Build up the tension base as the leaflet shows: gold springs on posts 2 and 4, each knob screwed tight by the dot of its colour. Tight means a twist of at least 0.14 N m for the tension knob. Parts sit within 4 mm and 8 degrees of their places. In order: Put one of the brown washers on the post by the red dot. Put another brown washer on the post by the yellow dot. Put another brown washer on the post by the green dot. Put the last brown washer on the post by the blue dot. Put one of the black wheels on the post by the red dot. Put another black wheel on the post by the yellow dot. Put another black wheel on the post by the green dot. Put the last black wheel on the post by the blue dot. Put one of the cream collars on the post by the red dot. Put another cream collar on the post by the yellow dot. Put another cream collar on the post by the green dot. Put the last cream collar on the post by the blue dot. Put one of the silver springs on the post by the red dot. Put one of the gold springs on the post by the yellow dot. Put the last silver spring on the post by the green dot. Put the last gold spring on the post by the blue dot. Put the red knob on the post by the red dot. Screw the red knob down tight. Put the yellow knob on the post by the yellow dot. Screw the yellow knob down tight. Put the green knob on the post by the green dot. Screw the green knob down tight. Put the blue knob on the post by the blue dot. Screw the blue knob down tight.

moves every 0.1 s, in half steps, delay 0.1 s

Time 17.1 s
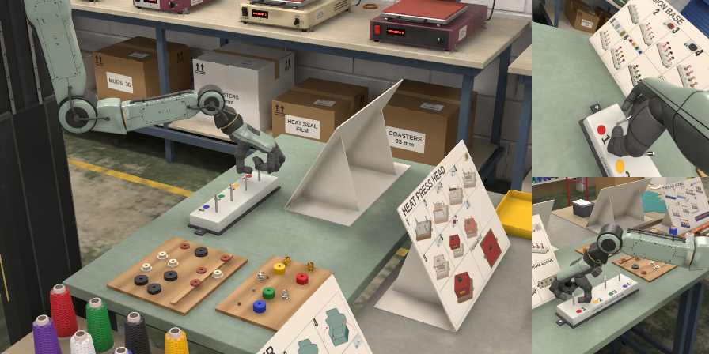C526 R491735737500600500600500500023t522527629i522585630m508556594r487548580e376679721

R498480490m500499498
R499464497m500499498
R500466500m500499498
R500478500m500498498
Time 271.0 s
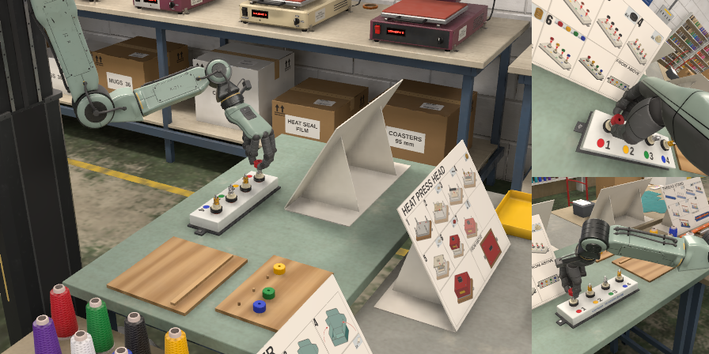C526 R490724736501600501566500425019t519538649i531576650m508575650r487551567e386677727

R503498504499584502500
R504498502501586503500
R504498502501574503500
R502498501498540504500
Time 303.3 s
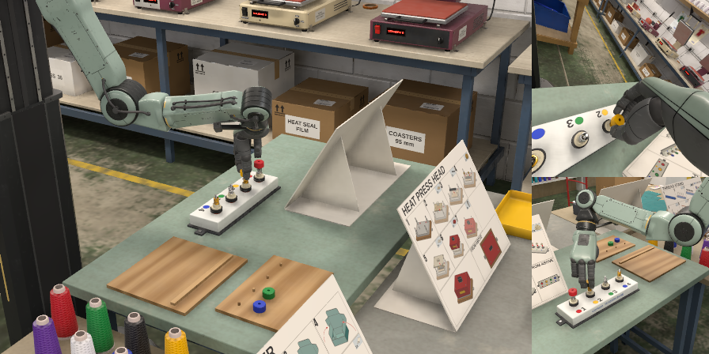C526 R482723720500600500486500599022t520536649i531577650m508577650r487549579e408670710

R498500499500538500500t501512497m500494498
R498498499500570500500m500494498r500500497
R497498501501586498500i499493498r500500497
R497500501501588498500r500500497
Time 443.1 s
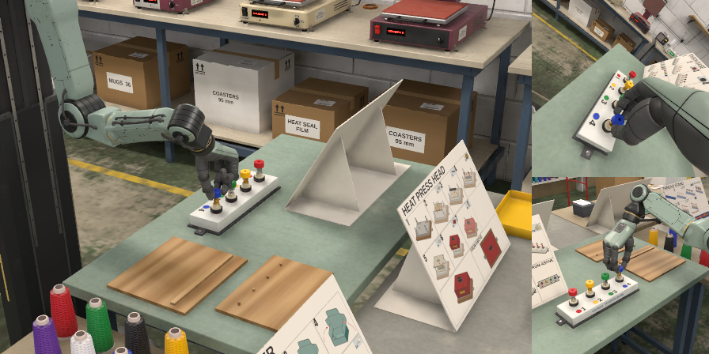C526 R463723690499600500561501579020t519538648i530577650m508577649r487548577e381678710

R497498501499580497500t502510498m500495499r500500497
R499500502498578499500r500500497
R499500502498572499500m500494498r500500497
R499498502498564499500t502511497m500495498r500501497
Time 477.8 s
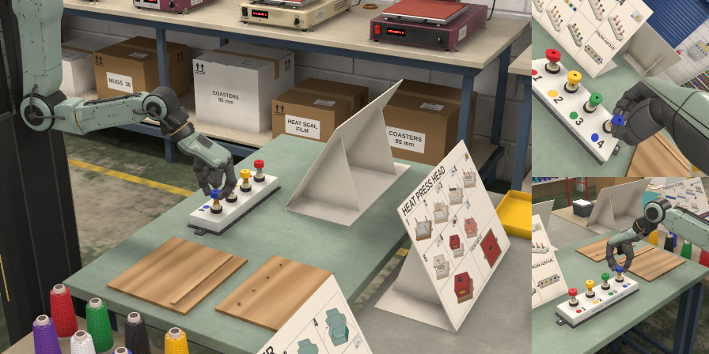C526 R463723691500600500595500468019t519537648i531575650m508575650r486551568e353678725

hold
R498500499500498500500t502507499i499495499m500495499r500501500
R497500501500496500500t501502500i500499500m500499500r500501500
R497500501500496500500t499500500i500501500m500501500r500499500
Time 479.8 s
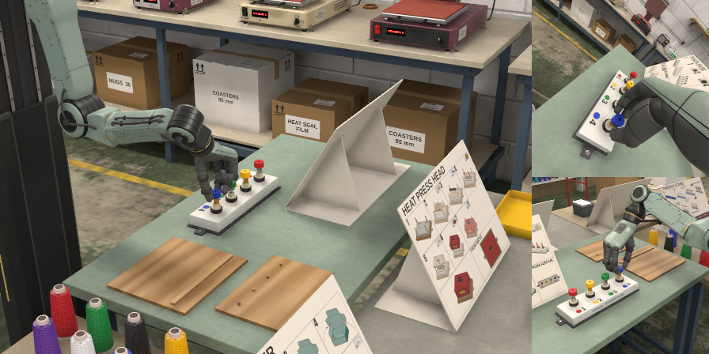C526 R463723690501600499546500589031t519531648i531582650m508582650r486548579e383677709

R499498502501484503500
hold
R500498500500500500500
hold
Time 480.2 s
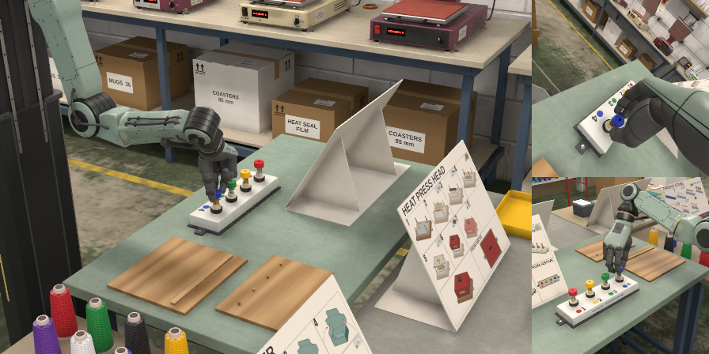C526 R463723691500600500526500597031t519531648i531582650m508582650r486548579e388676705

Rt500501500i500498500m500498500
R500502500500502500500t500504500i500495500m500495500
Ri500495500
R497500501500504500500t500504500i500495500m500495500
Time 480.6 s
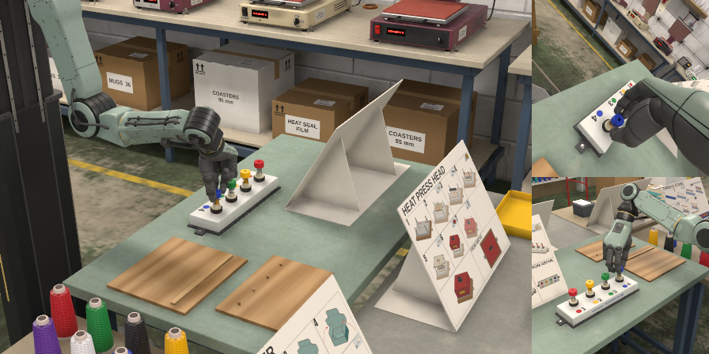C526 R463723690500600500526500597028t519533648i531579650m508579650r486548579e388676705

Rt500503500i500499500m500498500
R500500500500502500500t500503500m500501500
R501500498500504500500t501501499i500497499m500498499
Rt501506498i499494498m500495498r500501498
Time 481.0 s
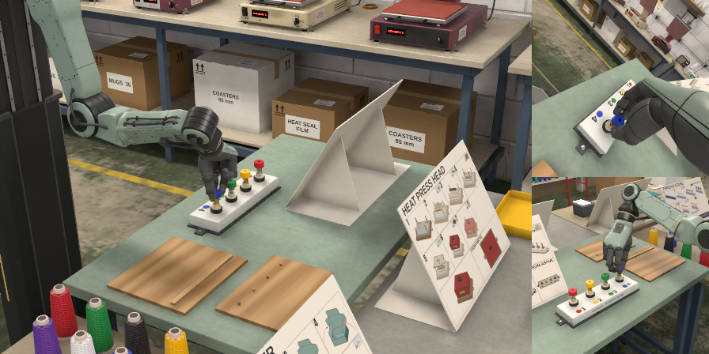C526 R463723691500600500528500596022t519536649i531577650m508577650r486548579e388676706

R500500500500508500500t501507498i499493498m500494498r500500496
R498500499500538500500
R498500499500568500500i499495499r500500497
R497498501500582500500t501507499r500500497
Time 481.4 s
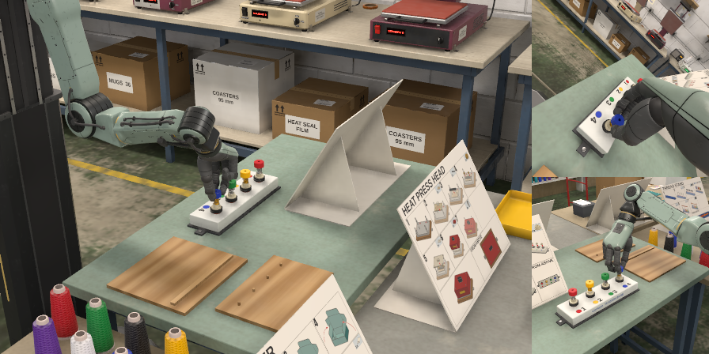C526 R463723691500600500541500591020t519537648i531576650m509576650r486548576e384677708

R497498501498584499500t501509498i499494499m499495498r500501497
R497500501498580499500t501510497m499494498r500501497
R497500501498578499500i499493498r500501497
R498500499499572497500r500501497
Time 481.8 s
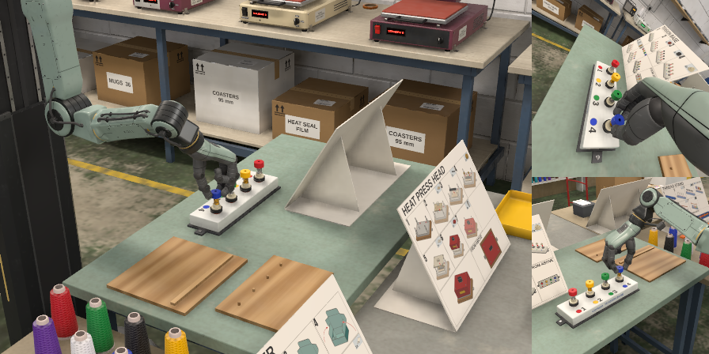C526 R463723691499600500586501550019t519537648i531575650m508576650r486549572e369679718

R497500501499564497500r500501497
R497498501498560499500
R500500500500556500500t502510498r500501498
R499500502500554500500
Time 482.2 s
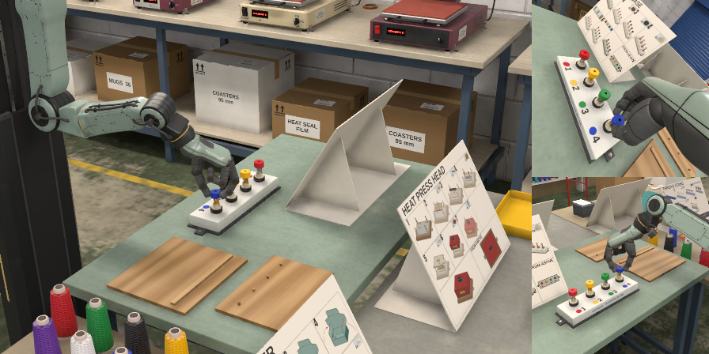C526 R463723691500600500600500501019t519538648i531575650m508576650r486550569e357679724

R499498502498552499500
R498498499498534499500
hold
hold
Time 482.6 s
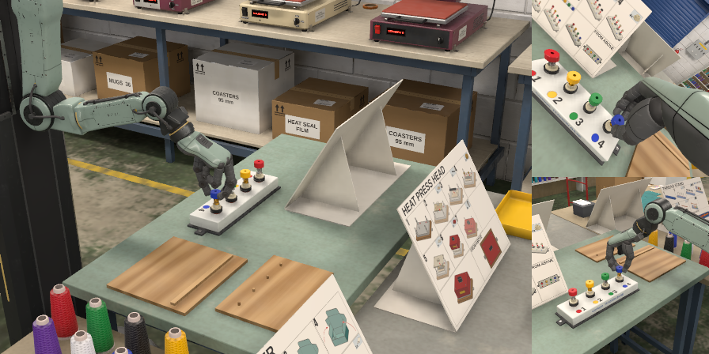C526 R463723691500600501594500467019t519537648i531575650m508576650r486551567e352678725

R500500500t501509497i499494498m500495498r500501500
R500500500500498500500t500504499i500498499m500498499
R498500499500496500500t500499500i500501500m500501500r500499500
Rr500499500
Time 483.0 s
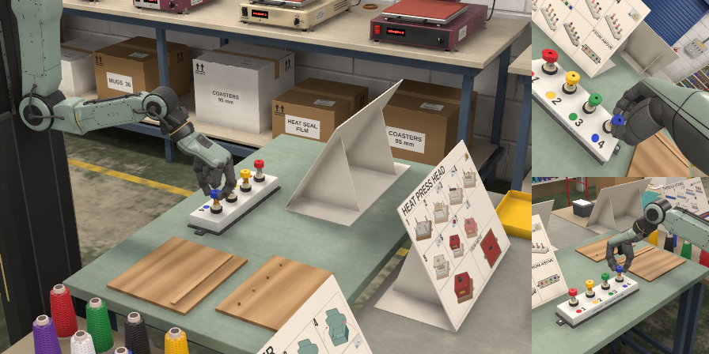C526 R463723691500600500594500467020t519537648i531576650m508576650r486552567e352678725

R500500500500498500500t500499500i500501500m500501500
R500500500500492500500t500499500m500501500
R498500499500474500500t500498500i500502500m500502500
R498500499500458500500t500496500i500504500m500504500
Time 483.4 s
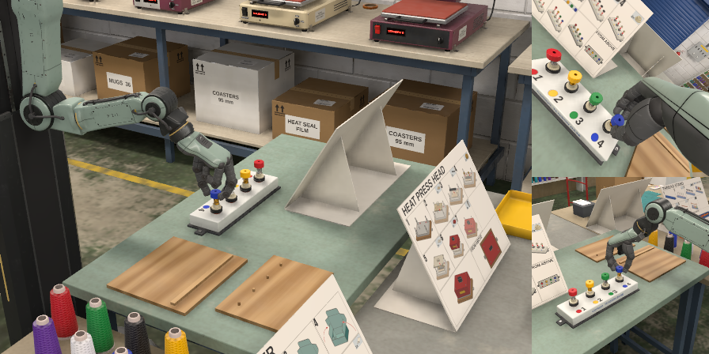C526 R463723691500600500596500473023t519535648i531578650m508578650r486551567e353678725

R501500498500450500500t500497500i499504500
R501500498500444500500m500502500r500500501
R501498498500440500500t500499500i500501500r500498506
R501500498502436501500i500499500r500497507
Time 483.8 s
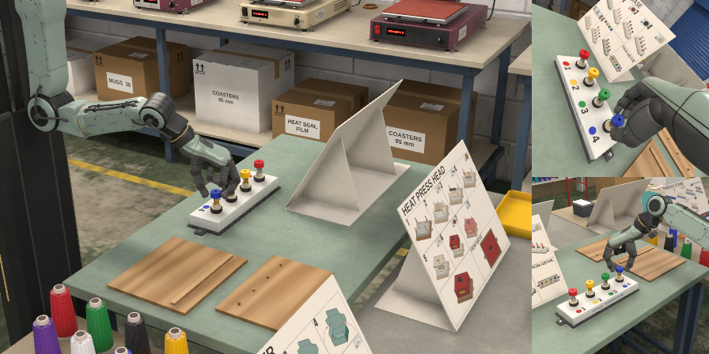C526 R462723691500600500599500513030t519532648i531582650m508581650r486551568e358679724

R501500498501430503500i500499500r500498508
R501500498499422502500r500500506
R503500499502418501500r500500505
R503500499502416501500
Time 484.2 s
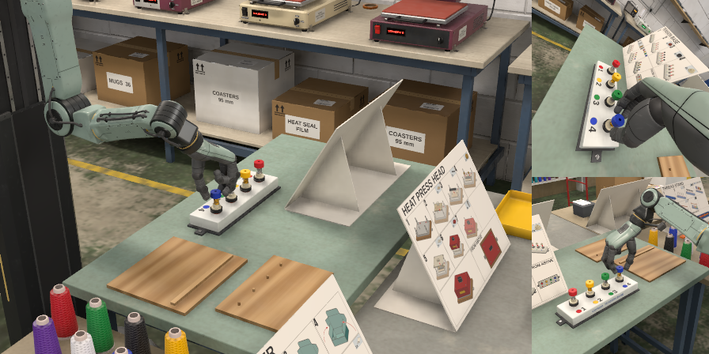C526 R463723691500600499577500564030t519532648i531581650m508581650r486548578e370679717

R501498498501416503500
R501498498501422503500
R503498499501452503500
R502500501
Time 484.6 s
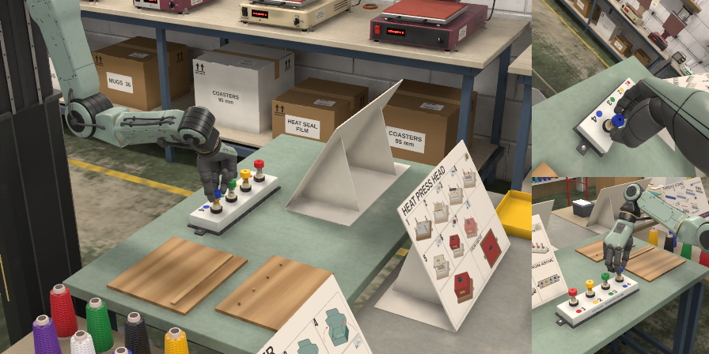C526 R463723690501600500528500596030t519532648i531581650m508581650r486548580e386676707

hold
hold
Rt501501501i500498500m500498500
R500500500500502500500t501504501i500494500m500495500
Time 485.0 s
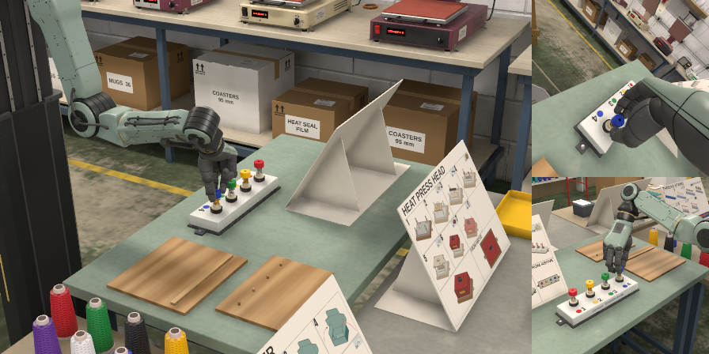C526 R463723690500600500526500597030t519532648i531581650m508581650r486548580e389676705

R500500500500504500500
R500500500500504500500t500506500i500494500m500495500
Rt500506500i500499500m500498500
R498500499500504500500t500502499i500498499
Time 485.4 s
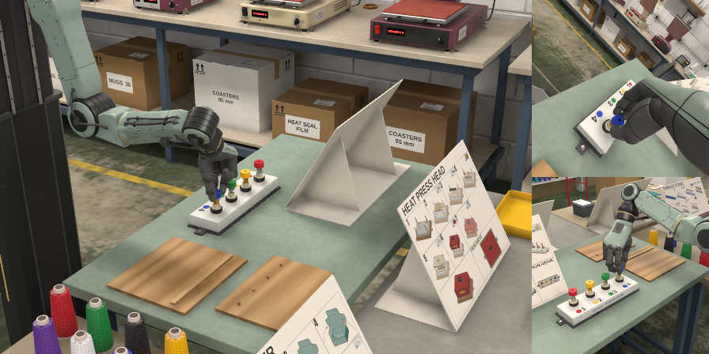C526 R463723691500600500528500596021t520536649i531576651m508576650r486548580e388676706

Rt500506498i499495499m500497499r500501499
R500500500500508500500t501510497i499492498m500494498r500500497
R500500500500538500500t501512497m500493497r500500496
R498500499500568500500
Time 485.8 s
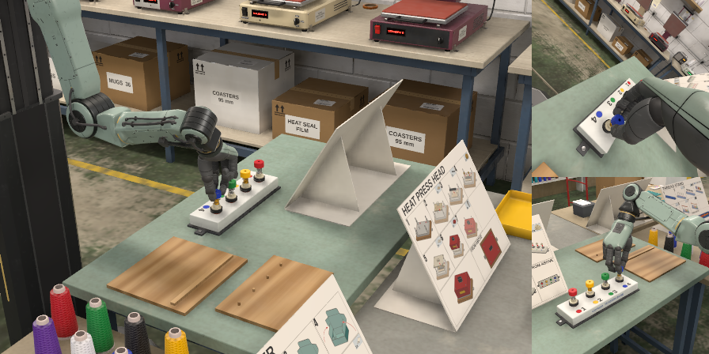C526 R463723691500600500536500593019t519537649i531575650m508576650r486548578e387676706

R497500501498582499500t502513497i498493498r500500497
R497500501498584499500t502513496r500500497
R497500501498580499500r500501497
R497500501498576499500r500501497
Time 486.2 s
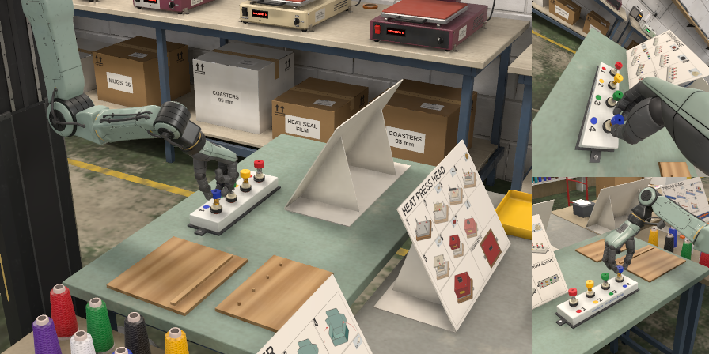C526 R463723691499600500583501556019t519538649i531576650m508576650r486548573e373679715

R499500502499570497500t502512497r500501497
R499500502499564497500
R497500501498560499500r500501497
R499500502498556499500
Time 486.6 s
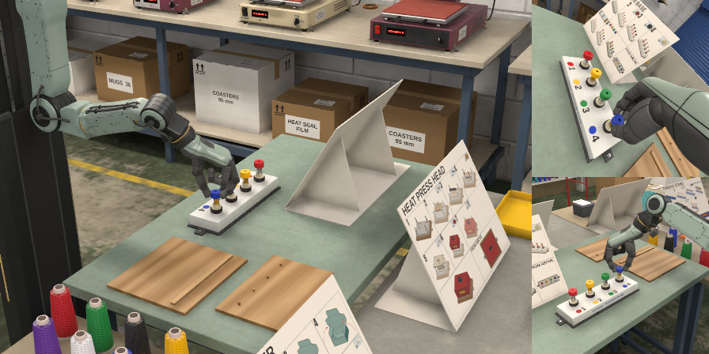C526 R463723691500600501600500507019t519538649i531576650m508576650r486550570e360679724

R499500502500554500500
R500498500500550500500t503512497r500502499
R500498500498534499500
hold
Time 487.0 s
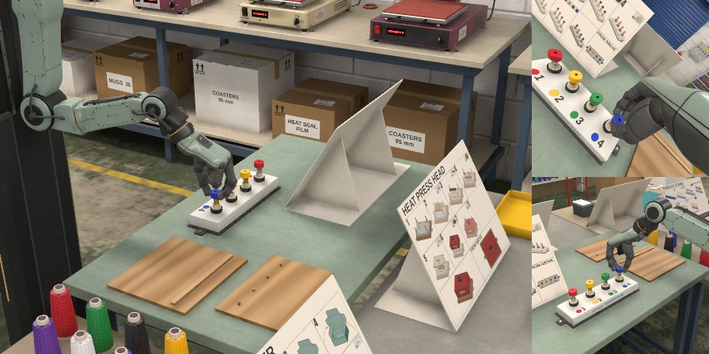C526 R463723691500600501595500468019t520538649i531576650m508576650r486551568e353678725

hold
R500500500t502510497i499493498m500495498
R500500500500498500500t501504499i500497499m500498499
R500500500500496500500t500499500i500501500m500501500
R500500500500496500500
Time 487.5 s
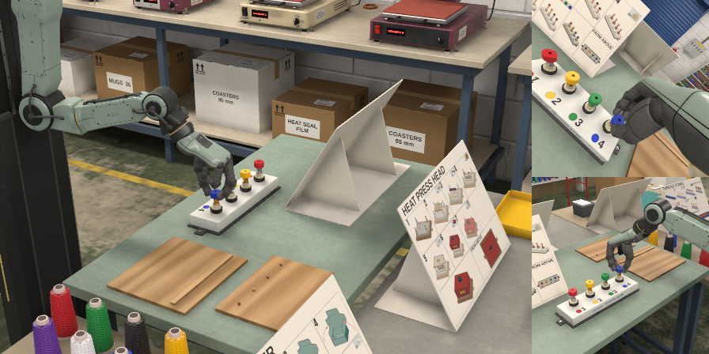C526 R463723691500600500594500466019t520537649i531576650m508576650r486552567e352678725

R500500500500496500500i499501500m500501500
R498500499499494502500t500499500i500501500m500501500
R498500499500476500500t500498500i500502500m500503500
R500500500500456500500t500494500i500506500m500506500r500499502
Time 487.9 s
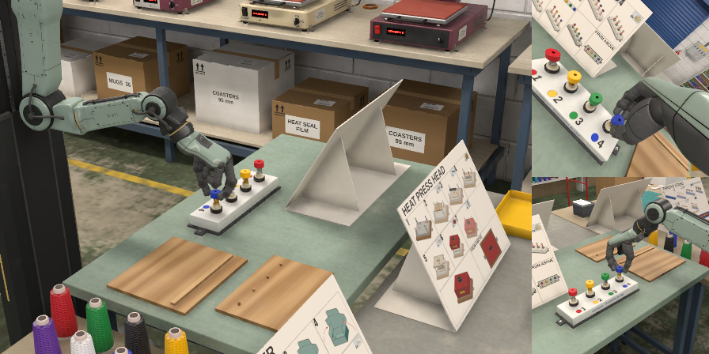C526 R463723691500600500595500470023t520536649i531578651m508577650r486552567e353678725

R501500498500448500500t500496500i500505500r500497507
R501500498502444501500i500502500m500502500r500497508
R501500498502442501500m500499500r500498508
R501500498500438500500r500499505
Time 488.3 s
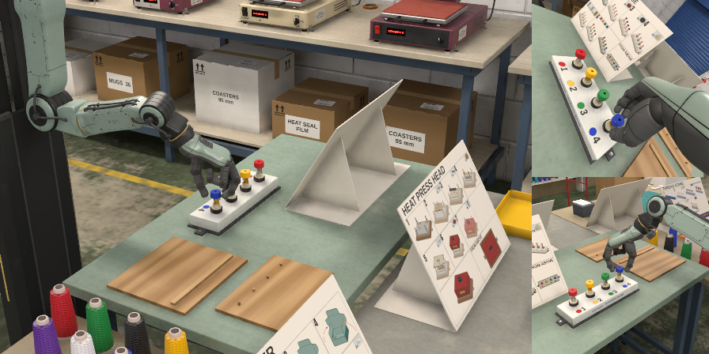C526 R463723691500600500600500507032t520531649i531583651m508583650r486549574e358679724

R501500498500430500500i500499500r500500503
R501500498501422503500r500500502
R501500498501418503500
R501500498501416503500
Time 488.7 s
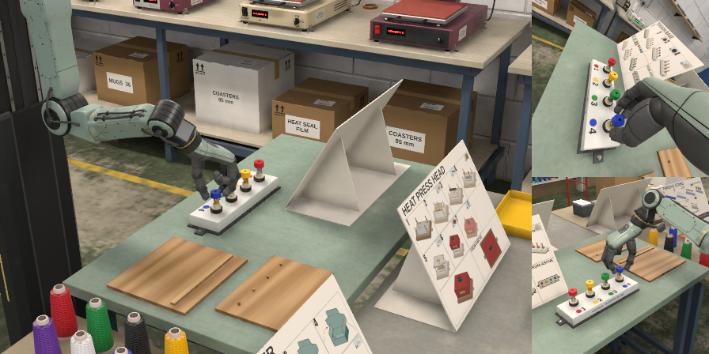C526 R463723691500600499582500557031t520531649i531582651m508582650r486549579e370679717

R501500498501416503500
R503498499501422503500
R502498501502452501500
hold
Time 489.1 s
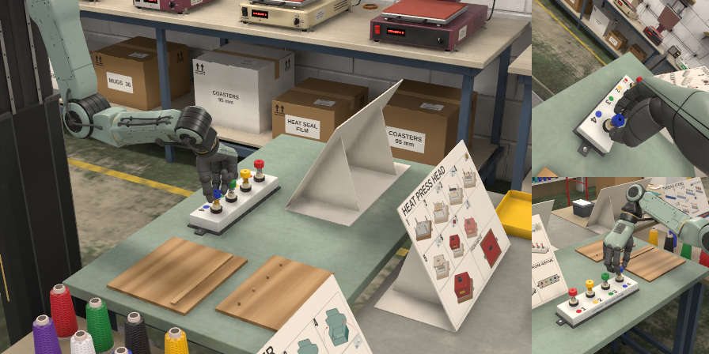C526 R463723690501600499533500594031t520531649i531581651m508582650r486548580e386676707

R497500501499498502500
hold
hold
Rt500502500i500496500m500498500
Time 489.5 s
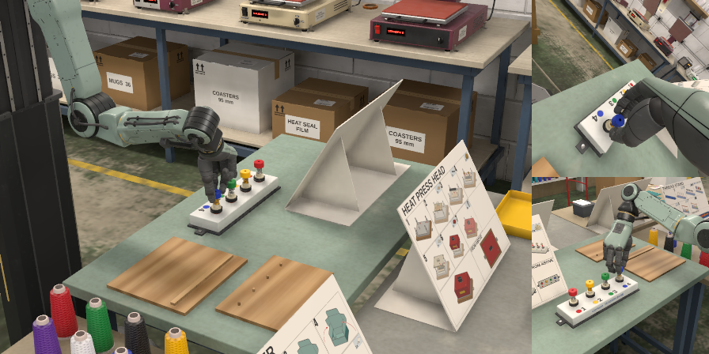C526 R463723690500600500526500597031t520531649i531581651m508582650r486548580e388676706

R502500501502502501500t500506500i500493500m500495500
R500500500500504500500i500493499m500495500
R498500499500504500500t500505500i500492499m500495500
R498500499500504500500t500505500i500498499m500498500
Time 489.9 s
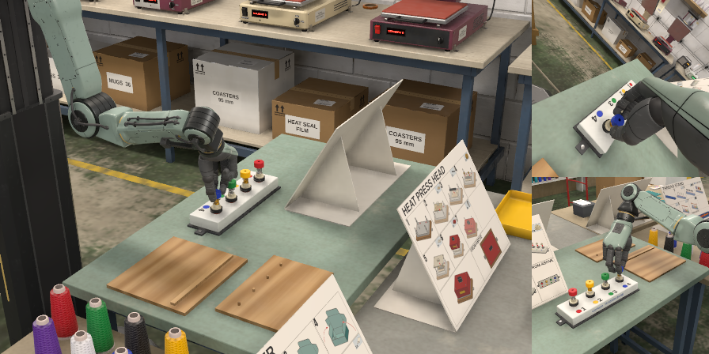C526 R463723690500600500527500596022t520536649i531577651m508577650r486548580e388676706

R500500500500504500500t500503499i499496499m500498499
Rt501508497i499494498m500496498r500500497
R500500500500508500500t501512496i498492498m500494497r500500496
R498500499500538500500
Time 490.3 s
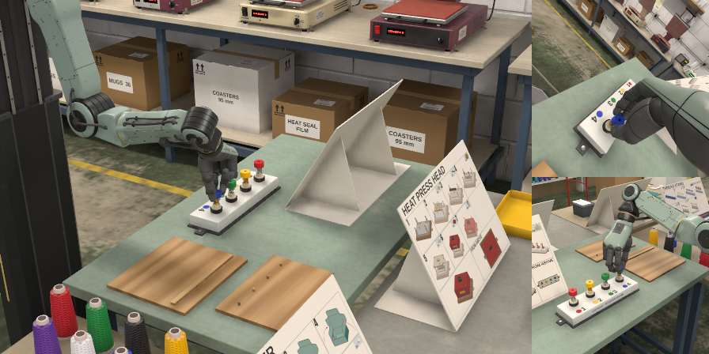C526 R463723691500600500530500596020t519537649i531576650m508576650r486548579e387676706

R498500499500568500500t501512497i498492498m500494498r500500497
R497498501500582500500t502512497r500500497
R497498501498584499500r500500497
R498500499498580499500r500501497
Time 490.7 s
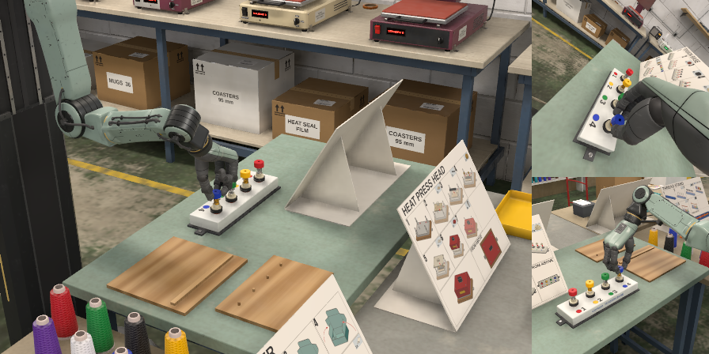C526 R463723691499600500567500574019t519537648i531575650m508576650r486548574e377679713

R498500499498576499500r500501497
R497500501499570497500
R497500501499564497500r500501497
R499500502498560499500
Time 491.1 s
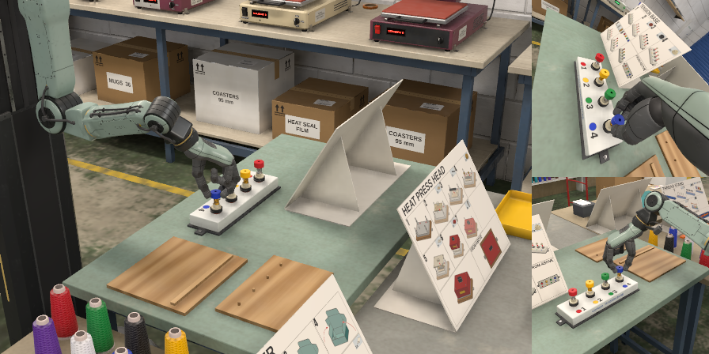C526 R463723691499600501597500524019t519538648i531575651m508576650r486549571e362679722

R499500502498556499500
R499498502498554499500r500502499
R500498500500550500500
R500498500500534500500
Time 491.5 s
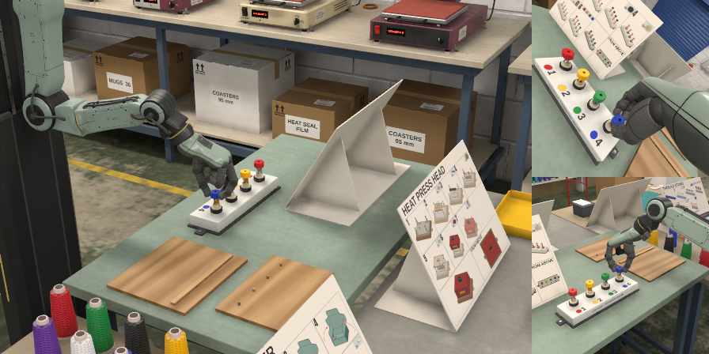C526 R463723691500600500598500480019t519538648i531575651m508576650r486551568e354678725

hold
hold
hold
hold
R498498499
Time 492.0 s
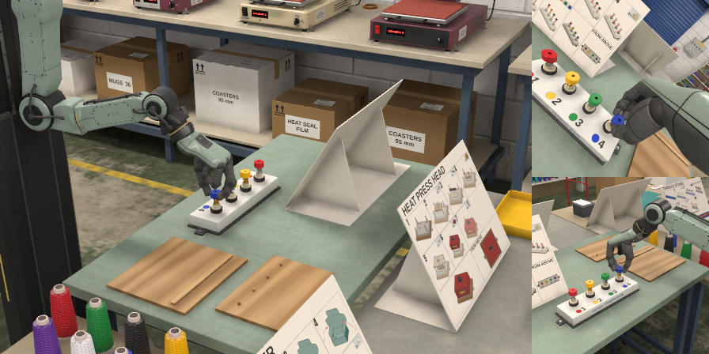C526 R463723691500600500594500466019t519538648i531575651m508576650r486552568e352678725

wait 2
Rt502507498i499495498m500496498
R498498499500498500500t500501500i500499500m500499500
R498498499500496500500t500499500i500501500m500501500
hold
R498500499499498502500t500499500i500501500m500501500
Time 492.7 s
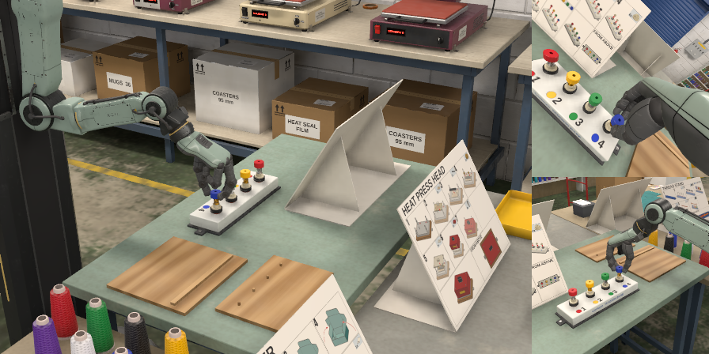C526 R463723691500600500595500468021t519536649i531577651m508577650r486552568e352678725

R500500500499494502500m500501500
R500500500500476500500t500496500i499504500m500504500
R498500499501456498500t500495500i499506499m500505500r500498505
R498500499500448500500i500504499m500503500r500499506
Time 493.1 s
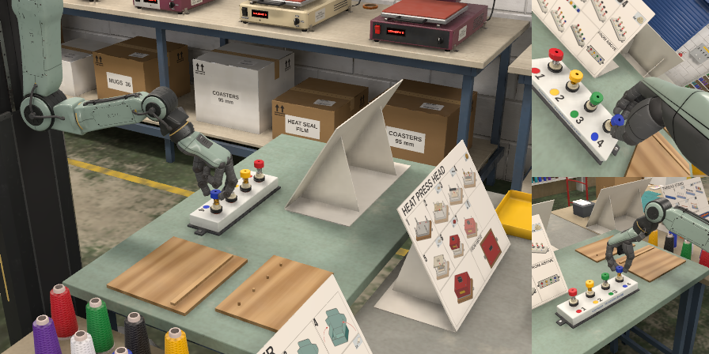C526 R463723691500600500597500476025t519535649i531579651m508579650r486552568e353678725

R501500498500444500500i500501500m500500499r500499506
R501500498500440500500i500499500m500499500r500499506
R501500498502436501500r500498505
R501500498502430501500r500498504
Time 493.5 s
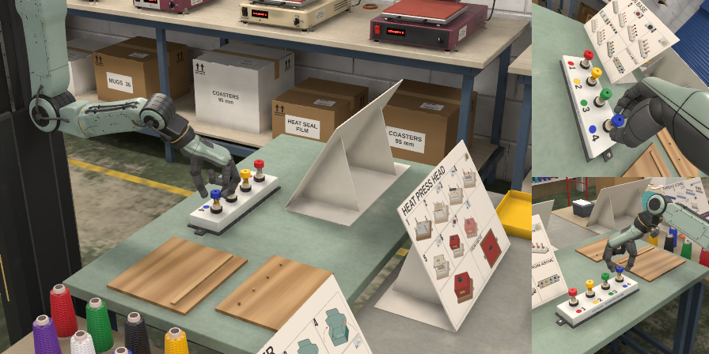C526 R462723691500600499598500519032t519531649i530582650m508581650r486550575e360679723

R501500498500424500500i500499500
R501500498499418502500
R504500497501416503500r500500501
R503498499501416503500
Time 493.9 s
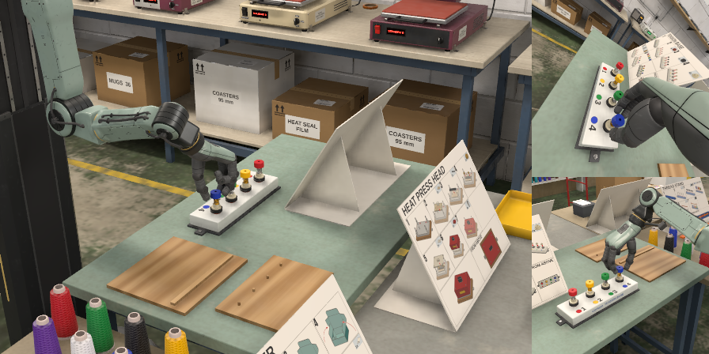C526 R462723691501600499572500570031t519531649i530581650m508581650r486548579e374679714

R503498499501422503500
R502498501501452503500
R500500500501484503500
R497500501
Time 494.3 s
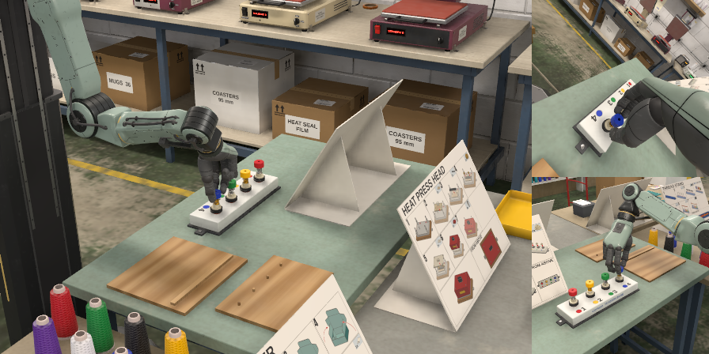C526 R463723690501600500527500596031t519531649i530581650m508581650r486548580e388676706

hold
Rt500502500i500498500m500497500
R502502501500502500500t500505500i500494500m500494500
hold
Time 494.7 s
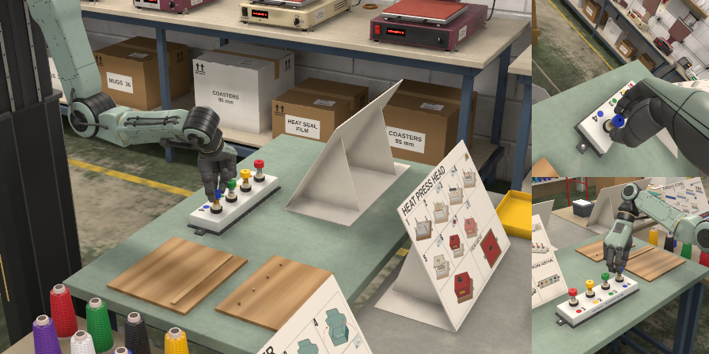C526 R463723690500600500526500597030t519531649i530580650m508581650r486548580e388676705

R500500500500504500500t500505500i500494500m500494500
Rt500504500i500500499m500500499
R498500499500504500500t500502499i500497499m500498499
Rt501506498i499495499m499495498r500500498
